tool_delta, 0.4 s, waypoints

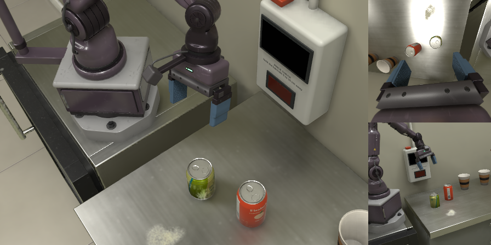R -35 654 545, -12 95 -29, -72 12 69, 94. Camera 941, -7 79 61, 100 9 0

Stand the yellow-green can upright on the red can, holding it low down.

R460542560521535462500
